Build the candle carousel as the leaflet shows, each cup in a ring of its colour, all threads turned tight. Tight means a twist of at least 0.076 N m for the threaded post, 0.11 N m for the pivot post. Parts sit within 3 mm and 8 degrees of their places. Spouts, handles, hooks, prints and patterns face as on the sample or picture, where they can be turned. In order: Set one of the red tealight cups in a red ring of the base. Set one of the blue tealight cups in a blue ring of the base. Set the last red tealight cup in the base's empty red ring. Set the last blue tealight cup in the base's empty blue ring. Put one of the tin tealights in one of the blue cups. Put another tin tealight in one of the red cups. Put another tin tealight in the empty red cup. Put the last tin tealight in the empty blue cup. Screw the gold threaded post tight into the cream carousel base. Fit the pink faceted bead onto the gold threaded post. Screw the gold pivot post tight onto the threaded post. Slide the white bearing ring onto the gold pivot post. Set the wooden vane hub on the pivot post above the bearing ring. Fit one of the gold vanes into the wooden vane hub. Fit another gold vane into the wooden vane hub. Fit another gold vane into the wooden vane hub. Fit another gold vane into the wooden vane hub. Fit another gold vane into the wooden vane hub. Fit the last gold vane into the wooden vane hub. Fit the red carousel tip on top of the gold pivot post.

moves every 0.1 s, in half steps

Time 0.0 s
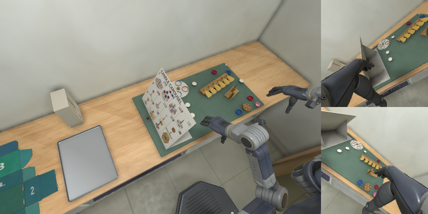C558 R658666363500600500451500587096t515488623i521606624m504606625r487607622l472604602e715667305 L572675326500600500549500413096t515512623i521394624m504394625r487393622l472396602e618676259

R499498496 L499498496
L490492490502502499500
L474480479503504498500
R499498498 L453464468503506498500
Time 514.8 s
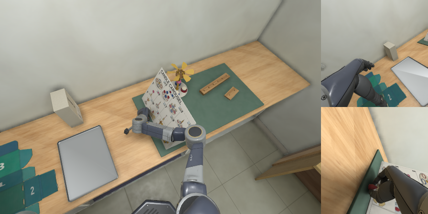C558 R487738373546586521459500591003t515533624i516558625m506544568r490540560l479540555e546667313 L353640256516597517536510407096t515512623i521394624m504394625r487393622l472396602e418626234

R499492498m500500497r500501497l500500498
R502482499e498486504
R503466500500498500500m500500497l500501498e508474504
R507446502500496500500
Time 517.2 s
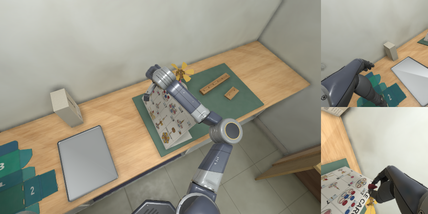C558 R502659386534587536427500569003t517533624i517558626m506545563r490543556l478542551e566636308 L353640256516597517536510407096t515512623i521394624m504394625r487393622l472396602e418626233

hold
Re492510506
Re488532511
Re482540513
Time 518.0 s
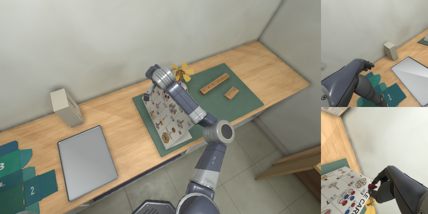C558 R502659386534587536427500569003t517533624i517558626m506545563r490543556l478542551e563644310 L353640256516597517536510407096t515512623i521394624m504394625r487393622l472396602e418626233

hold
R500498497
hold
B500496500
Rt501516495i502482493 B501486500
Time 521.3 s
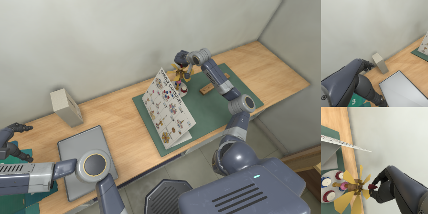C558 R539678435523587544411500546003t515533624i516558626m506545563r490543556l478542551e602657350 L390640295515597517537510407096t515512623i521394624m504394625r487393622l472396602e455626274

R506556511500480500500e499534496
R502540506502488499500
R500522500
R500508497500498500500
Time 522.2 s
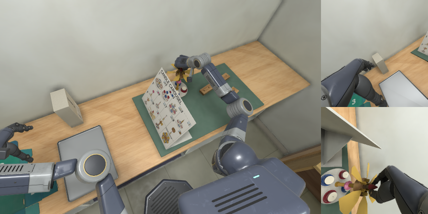C558 R539686436519587546408500539003t515533624i516558626m506545563r490543556l478542551e603663349 L390640295516597517537510407096t515512623i521394624m504394625r487393622l472396602e455626274

R500508497496500501500
R500510497494500499500
R500508497496500501500
R500506497
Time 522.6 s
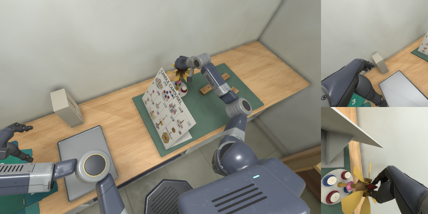C558 R540688436519588543408501539003t515533624i516558626m506545563r490543556l478542551e602663349 L390640295516597517537510407096t515512623i521394624m504394625r487393622l472396602e455626274

R500504497
R500506497t503516495
R500508497
hold
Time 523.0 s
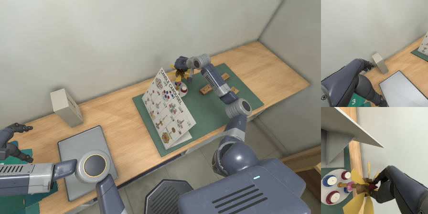C558 R540689436519588543408500539003t514533624i516558626m506545563r490543556l478542551e602664349 L390640295515597517537510408096t515512623i521394624m504394625r487393622l472396602e455626274

hold
hold
R502502499
R502500499
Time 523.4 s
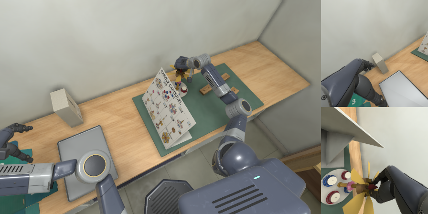C558 R540689436519588543408501539003t515533624i516558626m506545563r490543556l478542551e602664349 L390640295516597517537510408096t515512623i521394624m504394625r487393622l472396602e455626273

R500500500
R500500500
hold
R500500500
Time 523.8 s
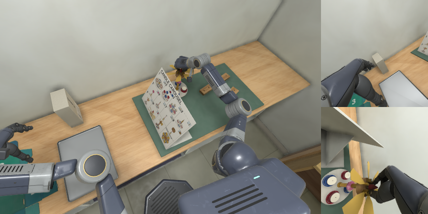C558 R540689437519588543408501539003t515533624i516558626m506545563r490543556l478542551e601664349 L390640295516597517537510407096t515512623i521394624m504394625r487393622l472396602e455626273

hold
R500502500
hold
hold
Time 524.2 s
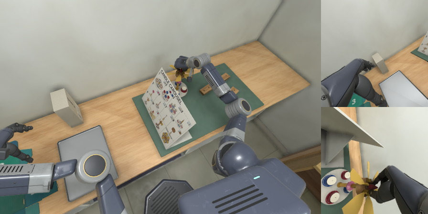C558 R539689437519588543408501539003t515533624i516558626m506545563r490543556l478542551e601664349 L390640295516597517537510408096t515512623i521394624m504394625r487393622l472396602e455626273

hold
R502500499
R503500498
R503502498
R503504498
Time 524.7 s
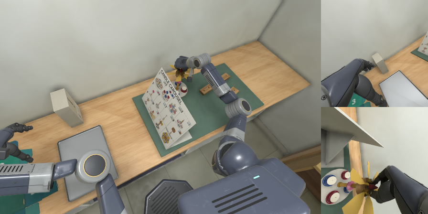C558 R540689437519588543408501539003t515533624i516558626m506545563r490543556l478542551e601664349 L389640295516597517537510407096t515512623i521394624m504394625r487393622l472396602e455626273

R503508498
R502510499
R502510499
Rt504517494
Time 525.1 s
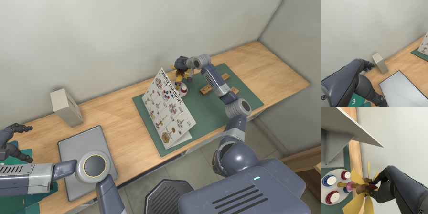C558 R540689437519588543408500539003t514533624i516558626m506545563r490543556l478542551e601664349 L390640295516597517537510408096t515512623i521394624m504394625r487393622l472396602e455626273

R503510500
hold
hold
Rt502510497
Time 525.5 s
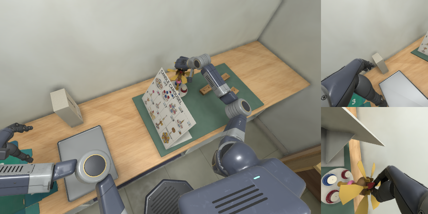C558 R540690437519588543408501539000t515541621i517548622m506545563r490543556l478542551e601665349 L390640295516597517537510407096t515512623i521394624m504394625r487393622l472396602e455626273

Rt502508497
Rt500496503i498508503m500499511r500498510l501498509
Rt501498501i499503501
Rt502505499i501496499m500499506r500499505l501499505
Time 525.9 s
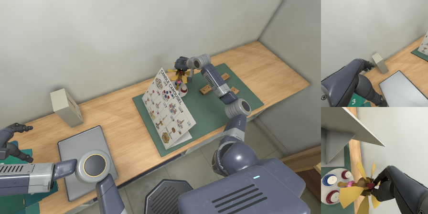C558 R540690437519588543408501539000t514540623i517552624m506543571r490540563l479539557e601665349 L390640295516597517537510407096t515512623i521394624m504394625r487393622l472396602e455626273

Rt501498501i499504501m500500502r500500502l500500502
Ri499506502m500500502r500500501
Ri499505501m500500502
Rt501497501i499504501
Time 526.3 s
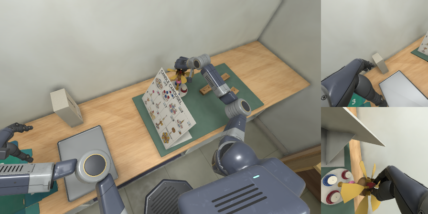C558 R540690437519588543408501539000t514540623i516555625m506543574r490540565l478539559e601665349 L390640295516597517537510407096t515512623i521394624m504394625r487393622l472396602e455626273

Rt501496502i499504501
hold
R500496497t501495502
hold
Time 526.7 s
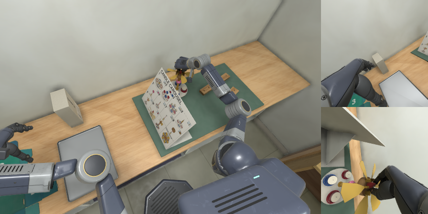C558 R540690437519588543408501539000t515540624i516555625m506543574r490541566l478539559e601665349 L390640295516597517537510408096t515512623i521394624m504394625r487393622l472396602e455626273

Rt501494501i499504501
hold
hold
R502496499t501494501i499505501
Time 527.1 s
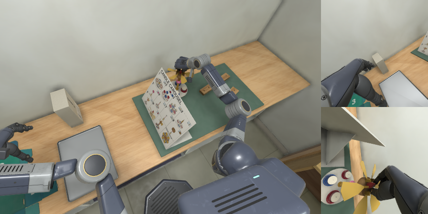C558 R540690437519588543408501539000t515539624i516555625m506543574r490541566l478539559e601665349 L390640295516597517537510407096t515512623i521394624m504394625r487393622l472396602e455626273

R501492502
R502490503t500494501
R504484505
R504478505
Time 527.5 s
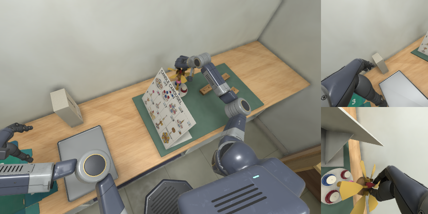C558 R540688438519589543408501539000t516536625i516557626m506543574r490541566l478539559e601664349 L389640295516597517537510408096t515512623i521394624m504394625r487393622l472396602e455626273

R504474505t499498501
R501474502t499503500i500498500
R499480498t499504499i500497499
R499488498
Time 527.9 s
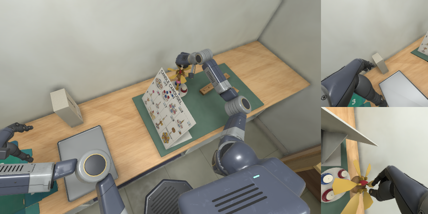C558 R541684439519588543408501539000t515536625i516558626m506543574r490541566l478539559e600661350 L390640295515597517537510407096t515512623i521394624m504394625r487393622l472396602e455626274

hold
Rt500501500
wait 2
R498494491t500497500i500502500
R496488488500502500500t500489500i499510500
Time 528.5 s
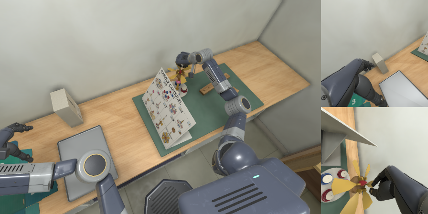C558 R541683439519588543408501539000t515537624i516557625m506543574r490541566l478539559e600661350 L390640295516597517537510407096t515512623i521394624m504394625r487393622l472396602e455626274

R495486486500508503500
R495486486499516506500
R497490490499522508500
R498494494500528510500
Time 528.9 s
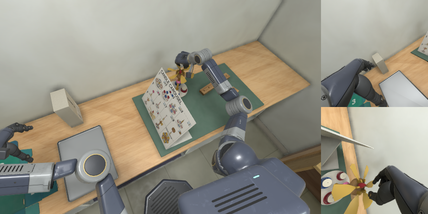C558 R540681437520589540413497549012t515527624i515566625m506543574r490541566l478539559e601660350 L390640295516597517537510407096t515512623i521394624m504394625r487393622l472396602e455626273

R498496494498532511500e500496500
R498496494498534511500
R499496496498534511500
R498496494498534511500
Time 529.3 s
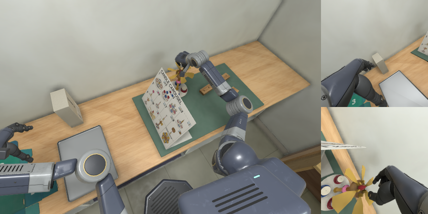C558 R540680436521591535426492567013t515527624i515566625m506543574r490541566l478539559e601660350 L390640295515597517537510407096t515512623i521394624m504394625r487393622l472396602e455626274

R498496494498534511500
R496496495498534511500e489494506
R499498496498534511500
R499496496498534511500
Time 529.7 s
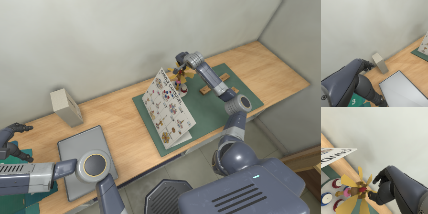C558 R539680436521594528447487584013t515527624i515566625m506543574r490541566l478539559e599659351 L390640295516597517537510407096t515512623i521394624m504394625r487393622l472396602e455626273

R499496496498534511500
R499496496498534511500
R501496494498534511500
R499496496498532511500
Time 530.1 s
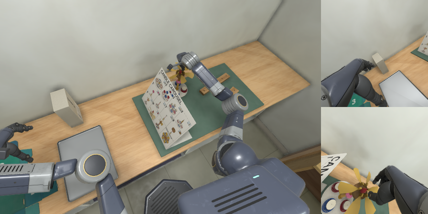C558 R539680435519596520475485596013t515527624i515566625m506543574r490541566l478539559e595659353 L390640295516597517537510407096t515512623i521394624m504394625r487393622l472396602e455626273

R499496496498532511500e480492507
R498498494498534511500
R500498493498534511500
R501498494498534511500
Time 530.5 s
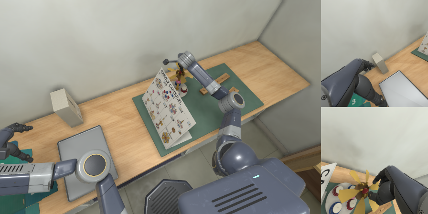C558 R539680434514598514502485599013t515527624i515566625m506543574r490541566l478539559e591658354 L390640295515597517537510407096t515512623i521394624m504394625r487393622l472396602e455626273

R499498496498532511500
R499500496498530511500
R501504494499526508500
R501506494499520506500
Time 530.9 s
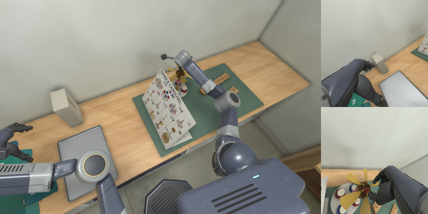C558 R539681434509599511525487596013t515527624i515566625m506543574r490541566l478539559e586658355 L390640295516597517537510407096t515512623i521394624m504394625r487393622l472396602e455626274

R499506496501512504500e490498503
R500504497500506503500
hold
R500500497
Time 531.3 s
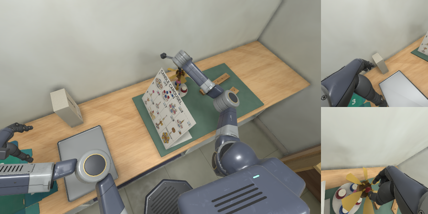C558 R539682434507599510532489594013t515527624i515566625m506543574r490541566l478539559e585658356 L390640295516597517537510407096t515512623i521394624m504394625r487393622l472396602e455626274

hold
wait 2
R500510497503498498500
R500522497505496496500
R502524499
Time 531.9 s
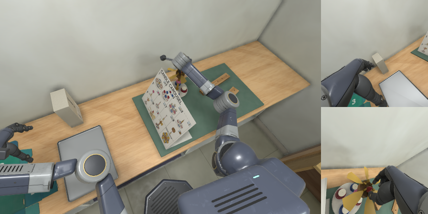C558 R539685434509599511530486594013t515527624i515566625m506543574r490541566l478539559e586660355 L390640295516597517537510407096t515512623i521394624m504394625r487393622l472396602e455626274

R502522499502500499500
R502518499502500499500
R502512499
R502506499
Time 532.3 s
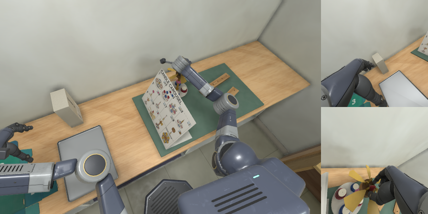C558 R539689434510599512529485594013t515527624i515566625m506543574r490541566l478539559e587662355 L390640295516597517537510407096t515512623i521394624m504394625r487393622l472396602e455626274

R500502497
hold
hold
hold
R499498496t500506500i500496500
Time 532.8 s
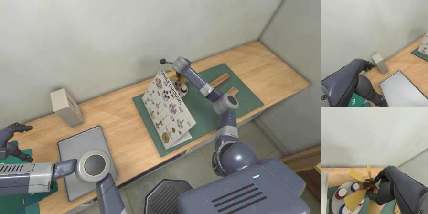C558 R539690434509599512529485594013t515527624i515566625m506543574r490541566l478539559e587663355 L390640295516597517537510407096t515512623i521394624m504394625r487393622l472396602e455626274

hold
Rt500506500i500496500
Rt500505500i500496500
Rt500499500i500496500
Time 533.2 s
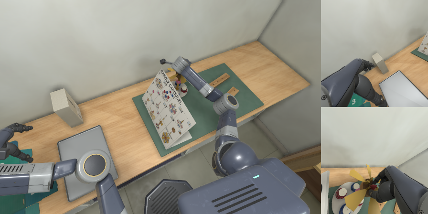C558 R539690434509599512529485594005t515532625i515562626m506543574r490541566l478539559e587663355 L390640295516597517537510408096t515512623i521394624m504394625r487393622l472396602e455626274

Ri500497500
Rt501506498i501496498
Rt501513496i501493497m500500497r500500498l501500498
Rt502516495i502490496r500500497
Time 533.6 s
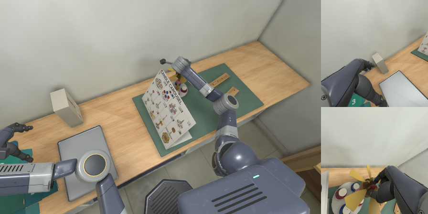C558 R539690434509599512529486594004t515533624i516560625m506544573r490541565l479539558e587663355 L390640295516597517537510407096t515512623i521394624m504394625r487393622l472396602e455626274

Rt501514496i502489497m500500497l501500497
Rm500500497r500500497
Rm500500497r500500497l501500498
Rm500500497l500500498
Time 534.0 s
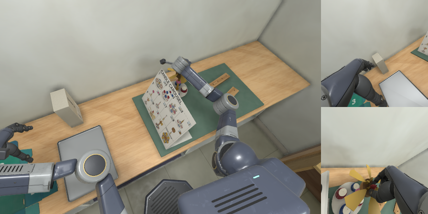C558 R539690434509599512529485594003t515534624i516560625m507544569r490540561l479539555e587663355 L390640295516597517537510408096t515512623i521394624m504394625r487393622l472396602e455626274

Rm500500497r500500497l500500498
hold
R500498497m500500497r500501497l500501498
R500496497
R500492497m500500497r500501498l500501498
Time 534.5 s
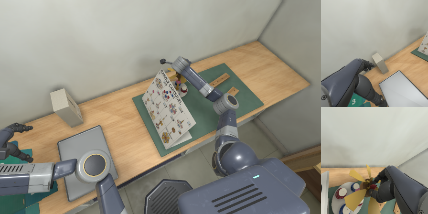C558 R539689434509599512530485594003t515534624i516561625m507544565r490541558l478540553e586663355 L390640295516597517537510407096t515512623i521394624m504394625r487393622l472396602e455626274

R499490496
R499490496498500501500
R500486497495502504500i501488496m500501499r500501499l500501499
R502484503492502506500
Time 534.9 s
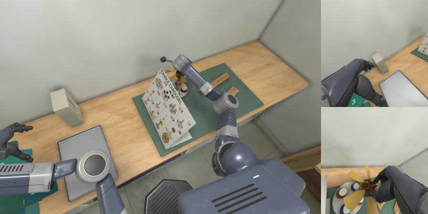C558 R539687434508599510531489594003t515534624i516561625m507544563r490542556l478541551e586662355 L390640295516597517537510407096t515512623i521394624m504394625r487393622l472396602e455626274

R504484509489502508500
R506488511490502507500
R503492508492502506500
R502494503
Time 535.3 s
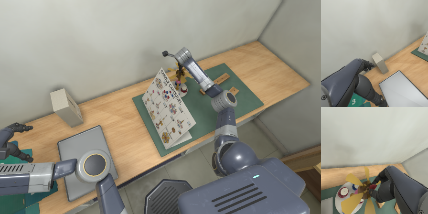C558 R539685436503600502532497595003t515534624i515561625m507545563r490542556l478542551e583659356 L390640295516597517537510407096t515512623i521394624m504394625r487393622l472396602e455626274

hold
hold
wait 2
R500506497502500499500
R500514497502500496500e498498501
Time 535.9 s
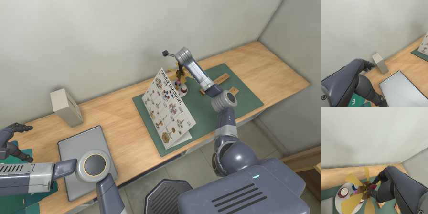C558 R539686436503600503532496595003t515534624i515561625m507545563r490542556l478542551e583659356 L390640295516597517537510408096t515512623i521394624m504394625r487393622l472396602e455626274

R500514497
R500510497
R502508496
R502506496
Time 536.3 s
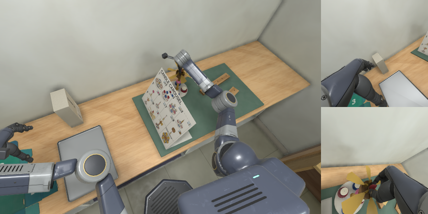C558 R540689436504600503532496595003t515534624i515561625m507545563r490542556l478542551e584659356 L390640295516597517537510407096t515512623i521394624m504394625r487393622l472396602e455626274

R500506497
hold
R499504496
hold
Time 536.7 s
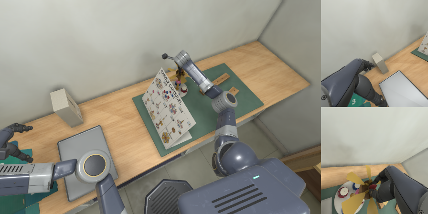C558 R539689436504600504532495595003t515534624i515561625m507545563r490542556l478542551e584660356 L390640295516597517537510408096t515512623i521394624m504394625r487393622l472396602e455626274

R500504497t502511497r500501499
hold
hold
R500504497t501514496i502486495
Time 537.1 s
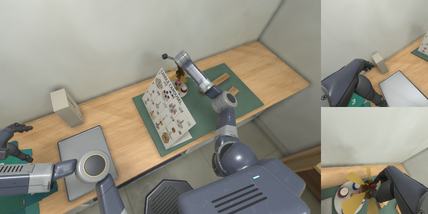C558 R539689436504600504532495595003t516534624i516560625m507545563r490543555l478542551e584660356 L390640295516597517537510408096t515512623i521394624m504394625r487393622l472396602e455626274

R500508497t502516494i503483493
R499510496t502517494
R499510496
hold
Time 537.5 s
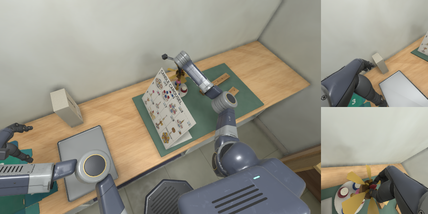C558 R539690436504600504532495594003t516535624i516560625m507545563r490543555l478542551e584660356 L390640295516597517537510408096t515512623i521394624m504394625r487393622l472396602e455626274

hold
hold
R500512497t502522492i504478491
R502514496t502523491i504477490
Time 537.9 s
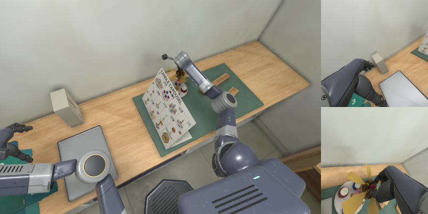C558 R539690436504600504532495594003t516535624i516560625m507545563r490543555l478542551e584661356 L389640295516597517537510408096t515512623i521394624m504394625r487393622l472396602e455626273

R501516494
R499516496
Rt506522491i498477489
Rt510520492
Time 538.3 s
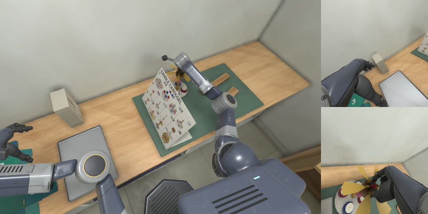C558 R539692436504600504532495594000t509538622i522558625m507545563r490543555l478542551e584661355 L390640295516597517537510408096t515512623i521394624m504394625r487393622l472396602e455626273

Rt514520492
Ri503478490
hold
Rt506524491i504478491
